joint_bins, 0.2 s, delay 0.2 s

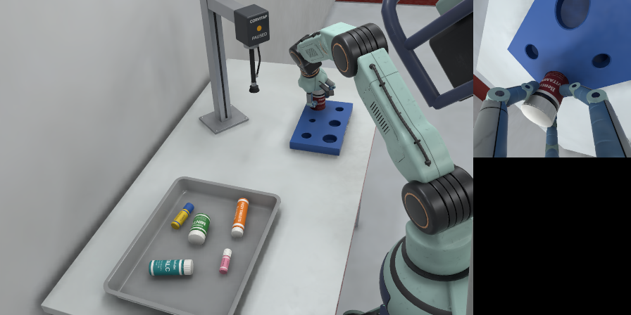R joints 58 43 73 -17 43 -60, 273 -626 77, -13 -42 -90, 96 19 -22, 44, tips 0 -32 146, 18 11 144, -31 18 147. Torso joints 235. Camera 176 775 950, 22 -75 -63, -97 -21 -8

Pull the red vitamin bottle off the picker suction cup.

128 128 128 128 128 128 51 128 120 132 130 130 129 121 139 135 128
